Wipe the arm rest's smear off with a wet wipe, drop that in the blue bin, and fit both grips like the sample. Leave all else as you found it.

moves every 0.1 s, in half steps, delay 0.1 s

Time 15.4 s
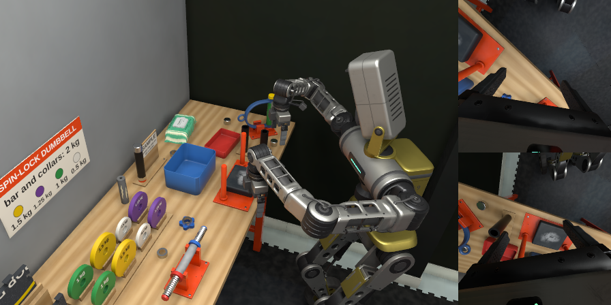C538 R557741591500600500520500402110e596716644 L531753505500600500520500402110e570705444

hold
R500494500e500494500 L500494500
R500480500e500480500 L500480500e500480500
R500464500e500466500 L500464500e500464500
R500454500e496462499 L500454500e500456500
R500452500e494462498 L500452500e500454500
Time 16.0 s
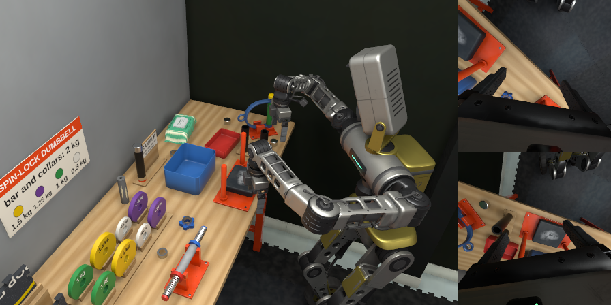C538 R557735591500600500520500402110e596712644 L531747505500600500520500402110e570701444

R500458500e500456500 L500458500e500456500
R500470500e508454502 L500470500e500466500
R500486500e506474502
Re502494501 L500498500
hold
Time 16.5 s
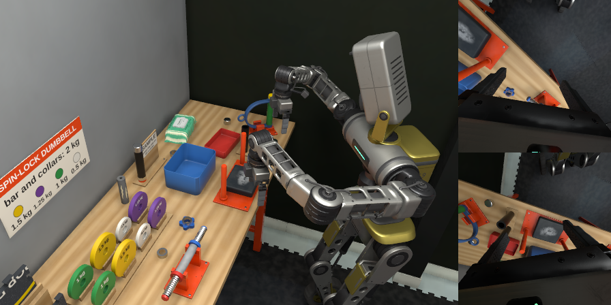C538 R557727591500600500520500402110e596702644 L531740505500600500520500402110e569691444

hold
hold
hold
R499500498500502500500
R495502495496506499500
R492502491495512496500
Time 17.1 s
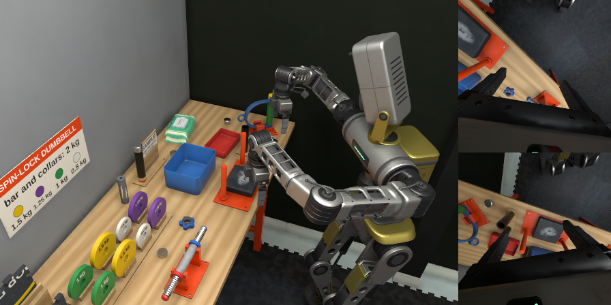C538 R557727591500600500520500402110e596702644 L531739505500600500520500402110e569692444

R489504487491516495500e487510496
R485506481489522495500e483508493
R480504476486530492500e479512492
R476504468485534487500e470518489
R473506463485538485500e463520483
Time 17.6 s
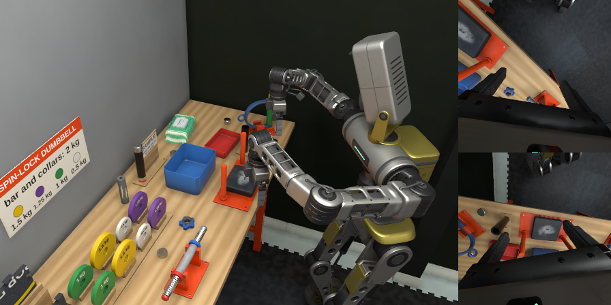C538 R554728587504599490501490400110e592706643 L531739505500600500520500402110e569691444

R470506458487542482500e460518480
R468504453488544478500e453514474
R465504446490548476500e449510469
R463502441495550474500e445504466
R462500437500552471500e443500461
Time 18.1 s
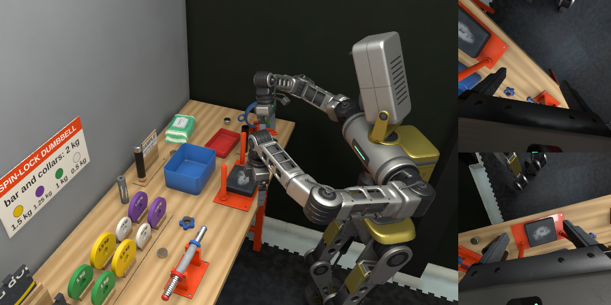C538 R544730573517595473455483412110e577710634 L531739505500600500520500402110e569691444

R463500433504556470500e445492459
R464498431509558469500e443480452
R461496433517558471500e444474449
R461494433522560473500e447468445
R462494435526564474500e450460442
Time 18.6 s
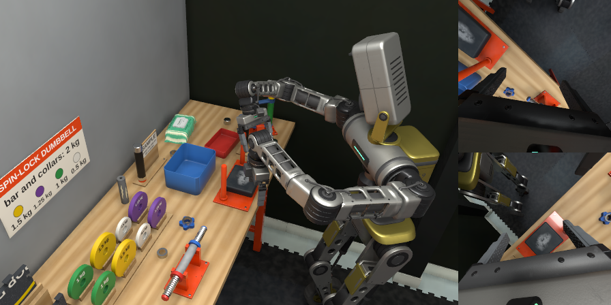C538 R534729555528591470415509448110e561705621 L531739505500600500520500402110e569691444

R462492437531566480500e457450440 Le500500500
R460490443534568485500e465442440
R458486451536570490500e473438440
R455482460537572494500e478434438
R456478466535572502500e486432440
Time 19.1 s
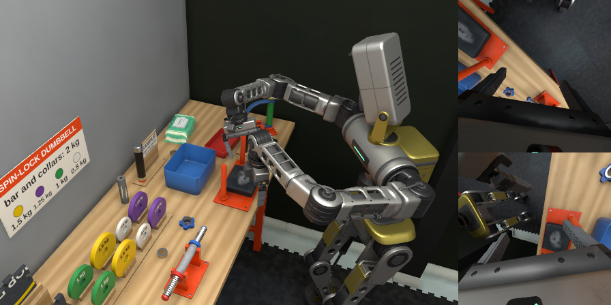C538 R523726540527594481406530514110e551689603 L531739505500600500520500402110e569691444

R453474470533572507500e496430441
R452468472527570514500e500434442
R451462467519566520500e505440445
R455458460514562525500e509446446
R459454455507556525500e511450447
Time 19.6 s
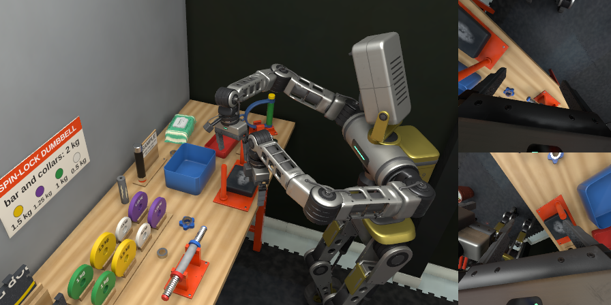C538 R511719532511599493430513571110e551675591 L531739505500600500520500402110e569691444

R462454452501548525500e514456452
R468456453497540524500e515462456
R472460459495534524500e514470465
R477464464496528522500e513474468
R484472470495522517500e512480474
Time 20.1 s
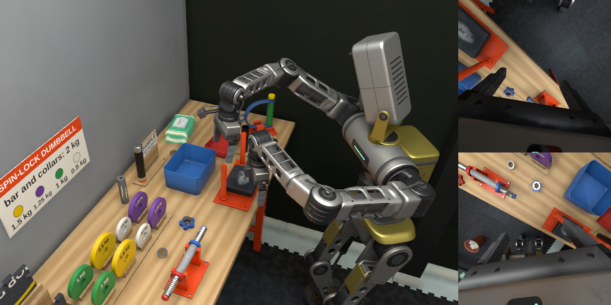C538 R500706519483598495468500595110e555662576 L531739505500600500520500402110e569691444

R490478476497518512500e510484480
R492484485496512507500e506490487
R496492493
R498498499499500502500
R500500500
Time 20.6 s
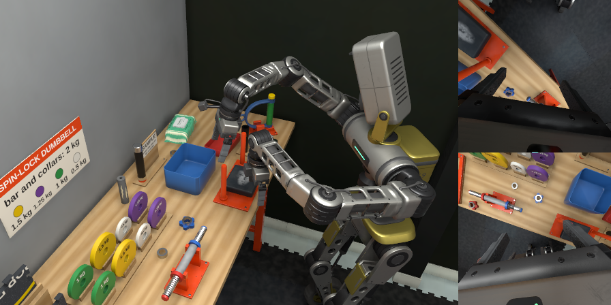C538 R498702514475597495480500598110e557660573 L531739505500600500520500402110e569691444

hold
hold
B500500499
B500500493
B500500484
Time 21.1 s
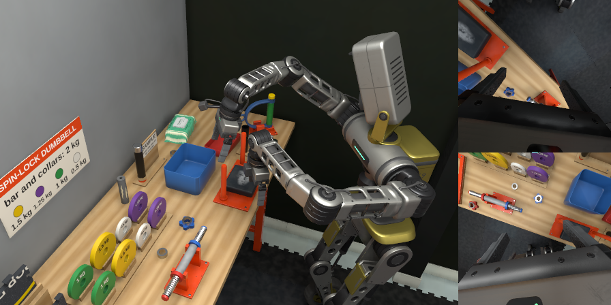C538 R498702515474597495480500598110e557660574 L531739506500600500520500402110e569691445

B500500475
R499500502 B500500466
R499500502 L499500502 B500500457
B500500449
R501500502 L501500502 B500500442
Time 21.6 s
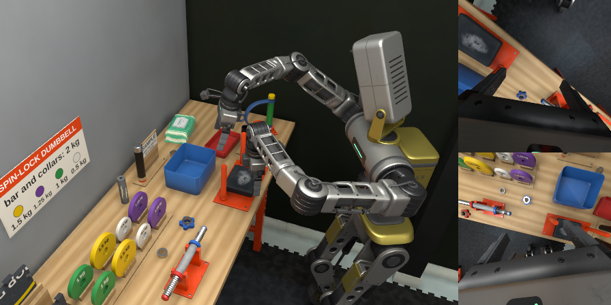C538 R498702536474597499494500600110e565660585 L530739521500600500506500400110e559691456

R501500502500502500500 B500500436
B500500431
B500500426
L499500502 B500500422
B500500420
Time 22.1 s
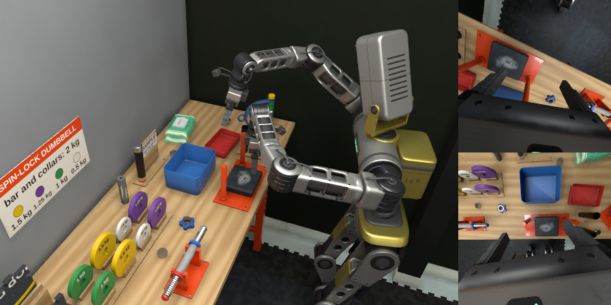C538 R506702569474597505519500598110e580659600 L533739548500600500482500402110e547691474

B500500420
B500500419
R500500500 B500500420
B500500422
B500500426
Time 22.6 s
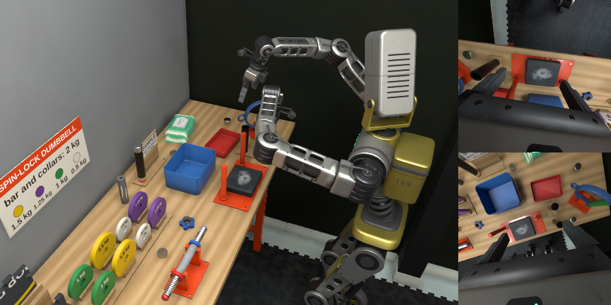C538 R527702608477597512548500588110e607660614 L547739580500600500453500412110e538691505

B500500430
B500500435
B500500441
B500500448
L499500498 B500500456
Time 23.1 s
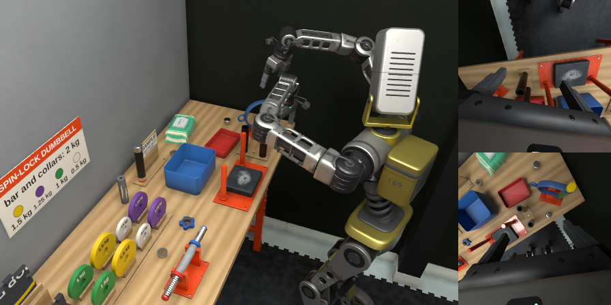C538 R554702635481597518569500572110e636660621 L566739603500600500431500427110e538691537

R499500498 B500500464
B500500473
B500500482
R496500499500498500500 L498500499 B500500491
B504500498
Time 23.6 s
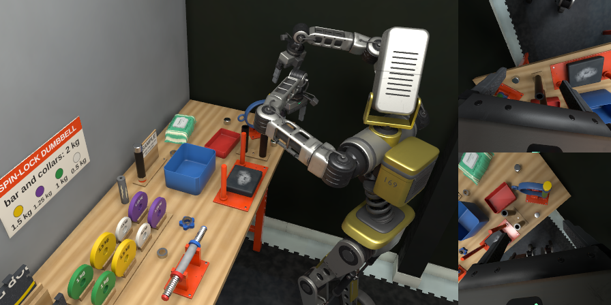C538 R565702643483597520575500566110e645660621 L573739609500600500425500434110e539691546

B514500499
B527500497
B539500495
B549500494
B556499493
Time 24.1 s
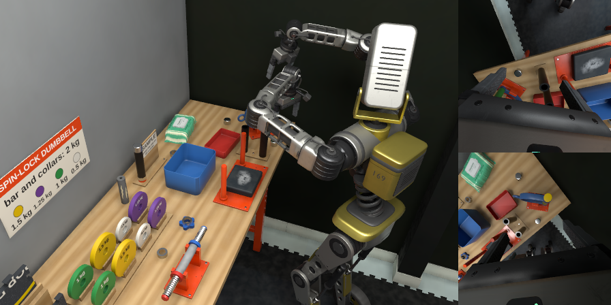C538 R558702653483596520576500565110e639660628 L565739620500600500424500435110e533691554

B561499492
B563500492
B563500492
B560500492
B554499493
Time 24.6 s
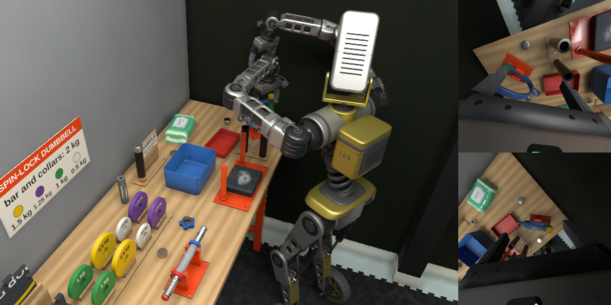C538 R538702684484597520578500563110e617660658 L544739650500600500422500437110e508691588

B545499494
R503498497 B535500496
B524500497
L501498496 B511500499
B502500502
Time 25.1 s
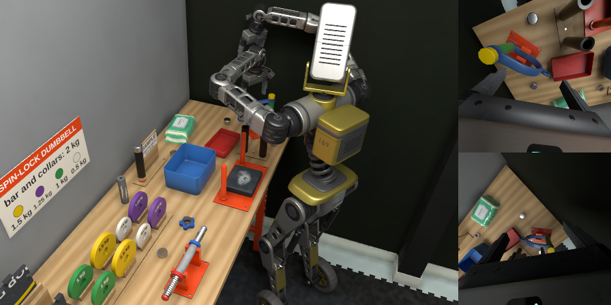C538 R529702699484597520579500562110e608660672 L535740665500600500421500438110e498691603

B499500509
B499500519
B500500528
B501500536
R499500498 L499500498 B501500543
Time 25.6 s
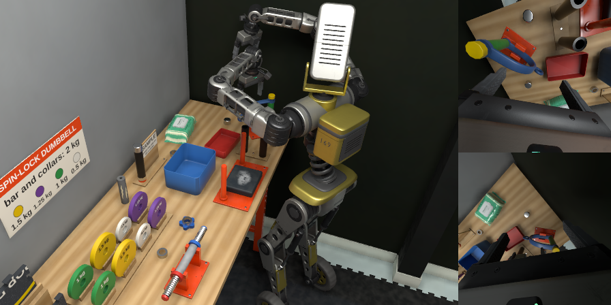C538 R522702693482597519574500567110e603660672 L530739660500600500425500433110e497691598

B501500551
R496500499 L498500499 B500500558
L498500499 B500500564
B500500569
B500500573
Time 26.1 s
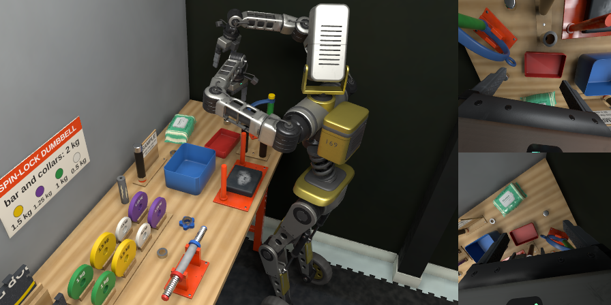C538 R494702671478597514556500583110e577660669 L511739641500600500444500417110e493691571

B500500576
B500500579
B500500581
R501500498 B500500582
B500500581
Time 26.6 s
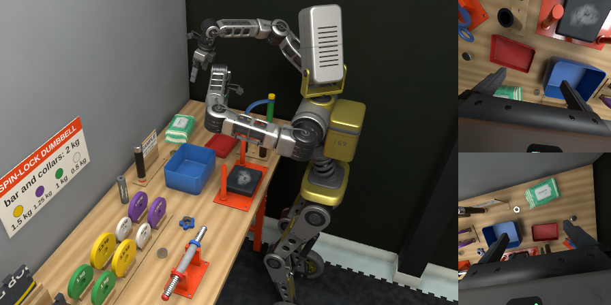C538 R470702635475597507529500596110e549660658 L494739611500600500471500404110e499691539

B500500580
B500500578
B500500575
B500500571
B500500566
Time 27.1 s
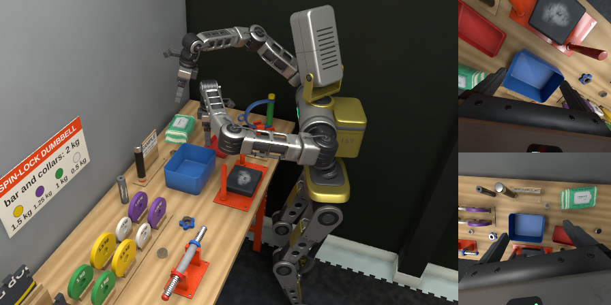C538 R457702595474597500500500600110e527660640 L488739579500600500499500400110e513691512

B500500560
R499500502 B500500553
B500500546
B500500538
R499500502 B500500530
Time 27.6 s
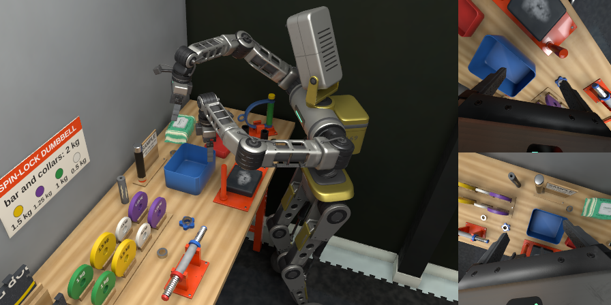C538 R455702567474597495481500598110e515660625 L488739558500600500519500402110e526691496

L499500502 B500500522
B500500514
R501500504 L499500502
hold
hold
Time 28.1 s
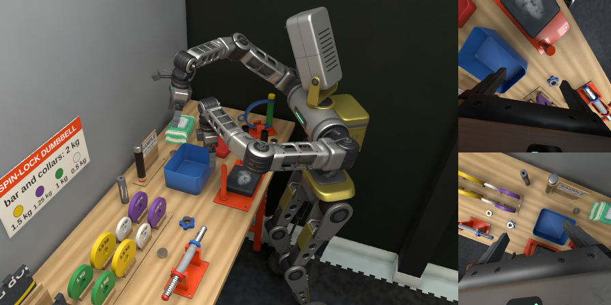C538 R456702561475597494477500597110e512660622 L489739553500600500523500403110e529691493

hold
L500500500
hold
hold
R501502504 L499502498500496500500
R499512527501492498500 L496508484499480502500
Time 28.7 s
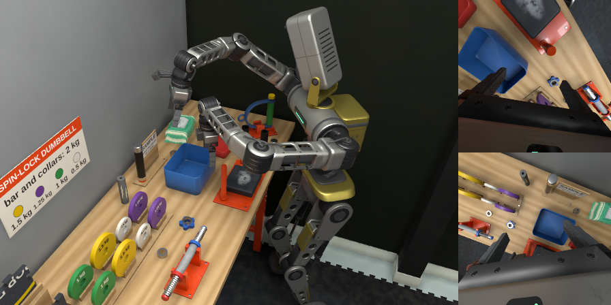C538 R456702562475597494477500597110e513660622 L489739553500600500523500403110e529691493

R497524555501484496500 L492516469498460506500
R496538578501480496500 L485522458500442508500
R497544589502478494460 L481524451499432510460
R498546595504476495460 L478522446501428511460
R497546597504474495460 L476520445503426511460
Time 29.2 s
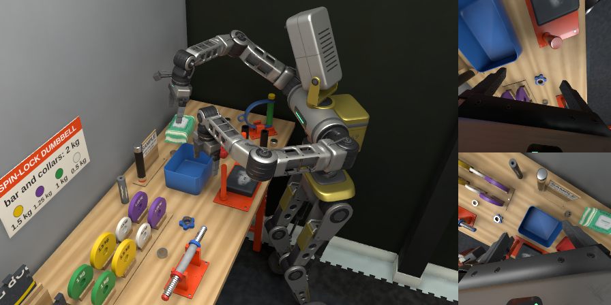C538 R455712582480598491459500591077e512665643 L485745541493600498570503429110e532693485

R497544597504474495460 L474520445503426511500
R498544595504476495464 L472520446503428511500
R497542597504476495500e517528563 L470520446503428511500
R497542597504476495500e521526558 L470522446505428512471
R497540597504476495500 L470522446504428514500
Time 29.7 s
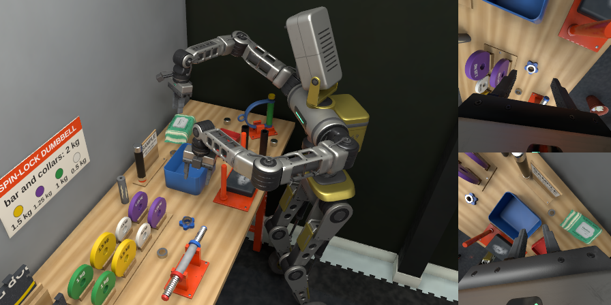C538 R455722606486598490440500580032e515672658 L478750528486599494598513483060e535695479

R497542597504476495500 L469522447506428514500
R497542599505476495500 L469524447508428515500
R497542599505476495500 L471528448508428515500
R495542596505476497500 L471528448508428515500
R497544597505474497500 L471528450508428517500
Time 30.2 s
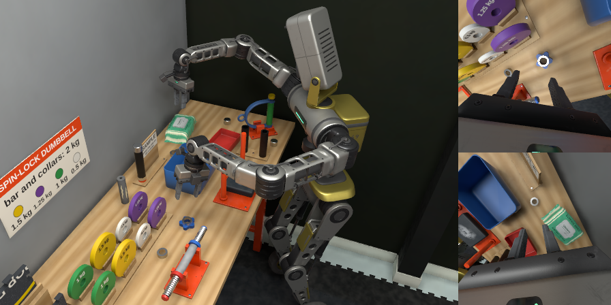C538 R454734633493599491424500565032e521681672 L470757513479597488584524549060e537699475

R497544597505474497500 L471528450510428517500
R495544596505476497500e512518518 L471530448511430520500
R496546594505476497500 L471530448511430520500
R496548594505476497500 L473532451511430520500
R496552594507476498500 L472532452512430522500
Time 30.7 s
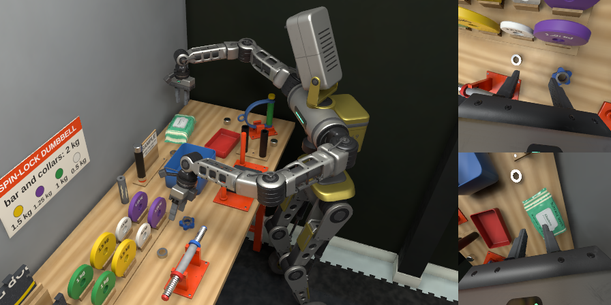C538 R453748662498600494410500543032e525689679 L461766498472594480523526594060e538706473

R495554590507474498500 L473534451512430522500
R494560586507474498500 L473534451512432522500
R495564576506476500500 L474536453514432523500
R495560553504482499500 L473536455514432525500
R496550528502486499500 L477534458512436524500
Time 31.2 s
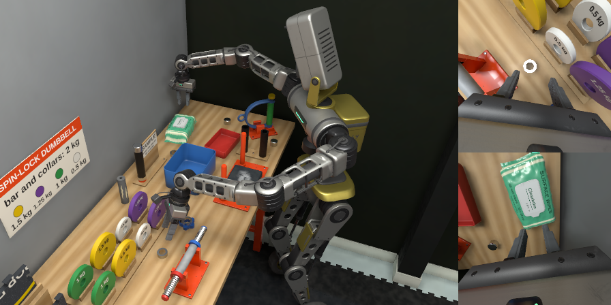C538 R452764683500600499403500523032e523696678 L453775485468591472456512589060e538713476

R496536507502492501500 L481530465510448522500
R497524497 L488526476508462517500
L495522490504480509500
L499518498501494502500
R500500500 L499512498
